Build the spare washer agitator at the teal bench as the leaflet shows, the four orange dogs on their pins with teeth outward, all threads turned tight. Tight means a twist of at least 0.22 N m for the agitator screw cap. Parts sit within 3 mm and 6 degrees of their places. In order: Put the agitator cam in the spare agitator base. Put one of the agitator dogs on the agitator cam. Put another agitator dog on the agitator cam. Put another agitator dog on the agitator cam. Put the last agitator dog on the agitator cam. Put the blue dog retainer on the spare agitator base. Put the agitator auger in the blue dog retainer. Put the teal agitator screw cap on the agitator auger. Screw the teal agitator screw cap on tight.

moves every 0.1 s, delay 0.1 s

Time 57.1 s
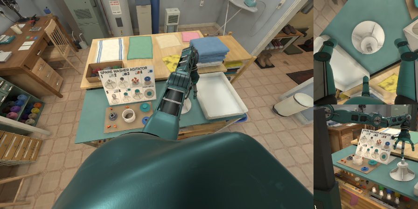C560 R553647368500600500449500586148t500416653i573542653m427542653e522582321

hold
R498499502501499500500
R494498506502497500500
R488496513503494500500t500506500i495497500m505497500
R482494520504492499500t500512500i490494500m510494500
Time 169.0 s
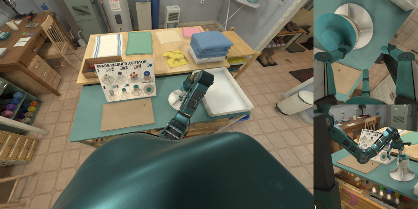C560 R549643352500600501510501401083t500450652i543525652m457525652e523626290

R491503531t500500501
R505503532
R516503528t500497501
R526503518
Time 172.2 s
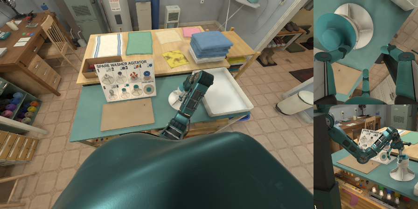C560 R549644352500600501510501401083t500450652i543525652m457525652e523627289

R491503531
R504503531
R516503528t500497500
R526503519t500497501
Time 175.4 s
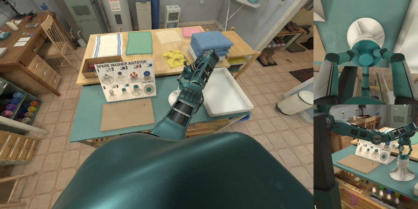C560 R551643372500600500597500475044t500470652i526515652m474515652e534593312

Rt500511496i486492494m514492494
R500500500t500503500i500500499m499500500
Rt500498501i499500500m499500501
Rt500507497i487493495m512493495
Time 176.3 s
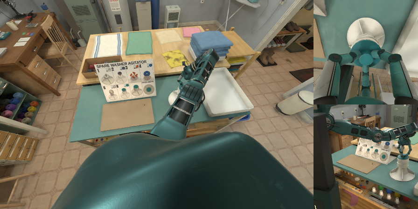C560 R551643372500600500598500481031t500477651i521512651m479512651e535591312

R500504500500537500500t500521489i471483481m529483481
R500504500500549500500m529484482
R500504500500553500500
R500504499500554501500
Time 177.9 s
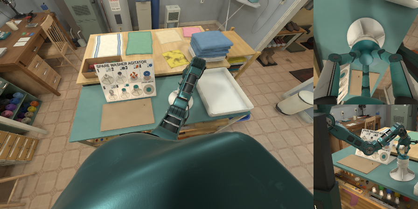C560 R551643372500600500486500401034t500475651i523513652m478513652e523615302

R499500499500460500500t500499499i501501499m498501499
R500500500500449500500
R500500500500447500500t500499499
R500500501500447501500
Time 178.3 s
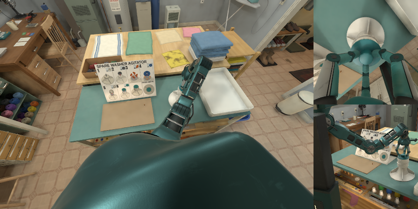C560 R551643372501600499540499408037t500474651i524514652m477514651e527612303

R500500500500447501500
R501500500500447500500t500501500
R500500500501451500500t500498502i499500501m500500501
R499499501501468501500t500504502i502501501m502499501
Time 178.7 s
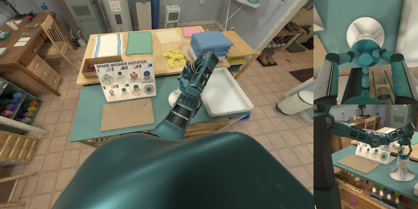C560 R551643372501600500592499461038t500474650i524514651m476514651e533599309

hold
Rm503498500
Rt500501500i499500500m501500500
Rt500507497i489494496m510494496
Rt500512495i484491493m515491493
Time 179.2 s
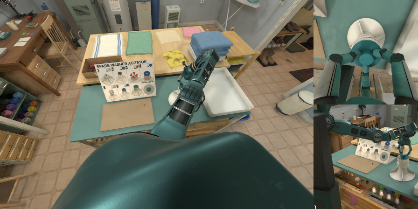C560 R551643372500600500598500479037t500476653i525515652m477513652e535591312

Ri486492494
R500500500t500513494i485491493m517490491
R500504500t500515492i482490491m520488489
R500508500t500516492i481489490m521487488
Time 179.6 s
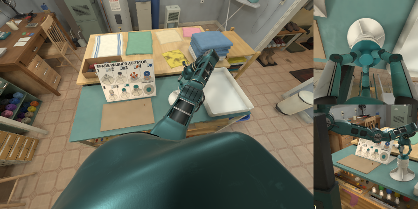C560 R551643372500600500598500479031t500478652i522512651m478512652e535591312

R500508500t500517492i479488490m523487488
Rt500519491i477487488m525485486
Rt500522489i474485485m528484483
Rt500523488i473484484m529483482
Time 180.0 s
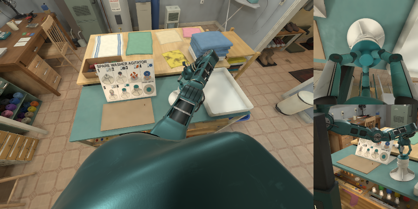C560 R551644373500600501598500479030t500478651i521512651m479512651e535591313

R500508500499501500500
R500507500499509500500m529483482
R500507500499519500500
R501507500499524501500
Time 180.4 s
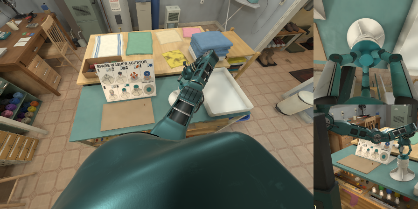C560 R551643373500600501596500471030t500478651i521512651m479512651e535593312

R500507500499525501500
R500507499499525500500
R500507499500525500500
R500507499500525500500
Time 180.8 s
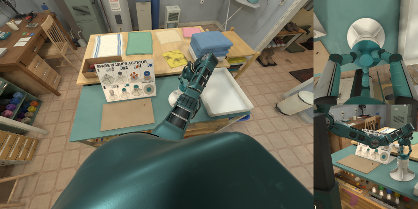C560 R551643373500600500580500440030t500478651i521512651m479512651e533601308

R500507499499525500500
R500507499499524500500
R500507499499524501500
R500507499499525501500
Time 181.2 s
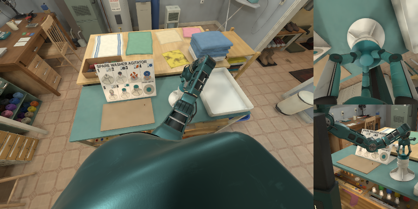C560 R551644373500600501555500417030t500478651i521512651m479512651e530608305

R500507499499525500500
R499507499499525500500m529482482
R499507499499525500500m529482482
R499507499499525500500m528482482
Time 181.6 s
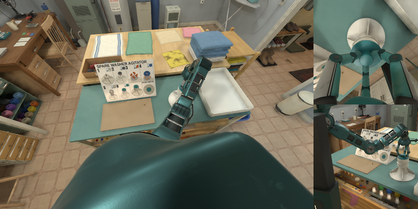C560 R551644373500600501523500403030t500478651i521512651m479512651e527612303

R499507498500525500500m528482482
R499507498500525500500m528482482
R499507499499523501500m528482482
R499507499499515501500m528482482
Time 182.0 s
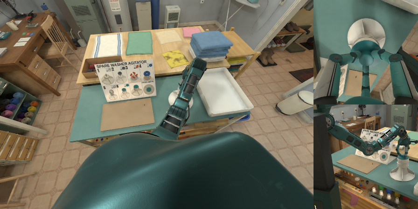C560 R552644373501600501488501401030t500478651i521512651m479512651e523616302

Rm528482482
Rm528482482
Rm528482482
R498506499t500517492i479488489m522485488
R498502499t500506498i492496497m508495497
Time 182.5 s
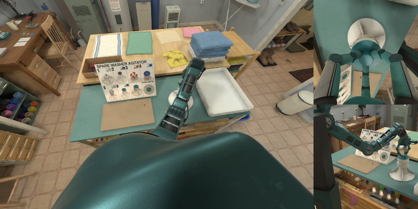C560 R552644373500600501480501402030t500478651i521512651m479512651e522616302

R498498499t500499500i500500501m499500500
R498497499499501500500t500499500i501500500
R498498499499498500500t500499500i501501500m499501500
R499499499500482500500t500499499i501501499m499501499
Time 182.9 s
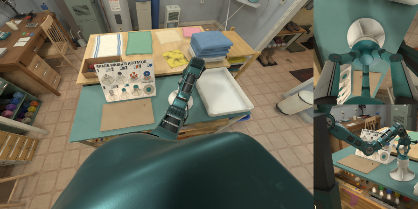C560 R551643372500600500480500402035t500476652i523514652m477513652e522615302

R499499499500466500500t500499499
R500500499500457500500t500499499i500500499
R501500500500456501500
R501501500500456501500
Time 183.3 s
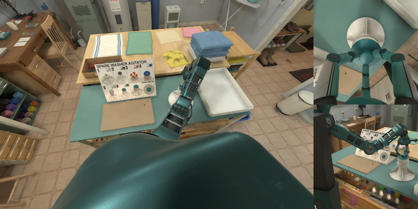C560 R551643372501600499527499404038t500474651i524514651m476514651e526613303

R500500500500456500500
R500500500500456500500t500499501m500500501
R500499500500456501500i500500501
R500500500500456501500
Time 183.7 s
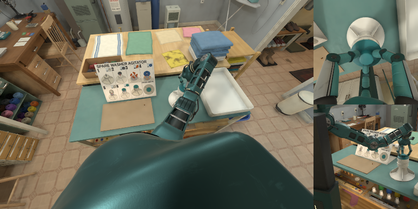C560 R551643372501600500579499438038t500473651i524514651m476514651e531605306

R500500501501459501500t500500501i501500502m500500501
R500500501501473500500t500503501i496498501m503498501
Rt500504501i497498501
R499500499t500505500i496498500m504498500
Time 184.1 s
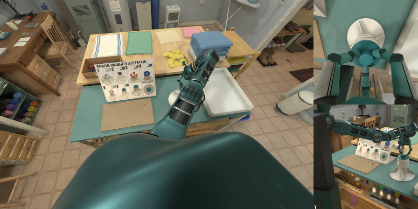C560 R551643372500600500598500482035t500475653i523513653m477513653e535591312

Rt500505500i495497500m500500499
Rt500509496i488493495m512493495
Rt500516492i478487488m522488489
Rt500517491i478487487m523487488
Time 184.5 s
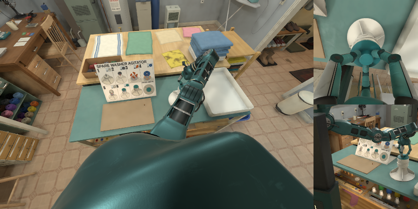C560 R551643372500600500598500481032t500477653i522512653m478513652e535591312

R500500500t500515492i479488488m521488489
R500504500t500516493i479488488m522488489
R500508500t500516492i478488487m523487488
R500508499t500518491i476487486m524486486
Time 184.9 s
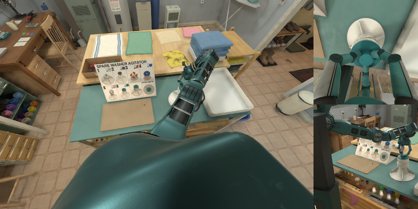C560 R551643373500600501598500481031t500478652i521512652m479512652e535591313

R500508500499500500500t500520490i473485484m527485484
Rt500523488i470483481m529483482
Rt500524488i469483480m531483481
R500507500499502500500
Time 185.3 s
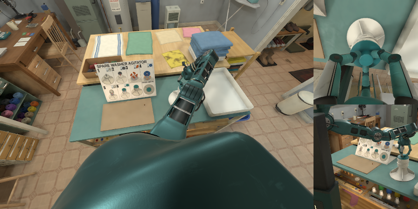C560 R551644373500600501598500481030t500478651i521512652m479512651e535590313

R500507500499510501500
R500507500500519501500
R500507499500524500500
R500507499500525500500
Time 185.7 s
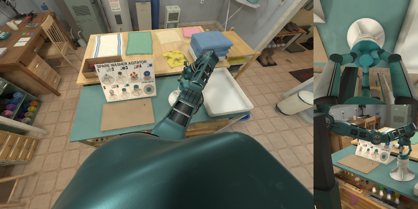C560 R551644373500600501592500460030t500478651i521512652m479512651e534597310

R500507500499525500500
R500507499499525501500
R500507499499525500500
R500507499500525500500
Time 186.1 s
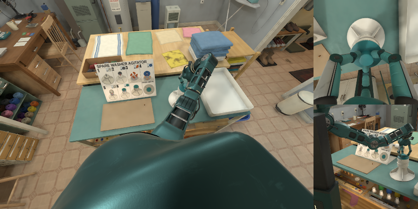C560 R551644373500600501576500435030t500478651i521512652m479512651e532603308

R500507499500525500500
R500507499499525501500
R499507499499525501500
R499507499499525500500
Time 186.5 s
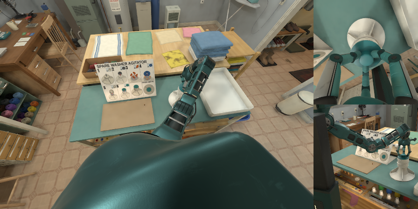C560 R551644373500600500549500413030t500478651i521512652m479512651e530609305

R499507499499526500500
R499507499499526500500
R499507499500525500500
R499507499500525500500
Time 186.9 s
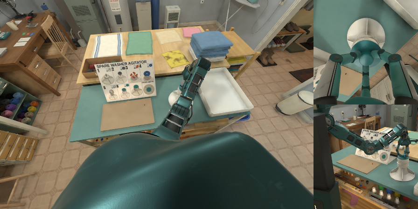C560 R552644373500600500515500401030t500478651i521512652m479512651e526613303

R499507499499525500500
R499507499499523500500
R498507499499515500500i469484480m531484481
Ri469484480m531484481
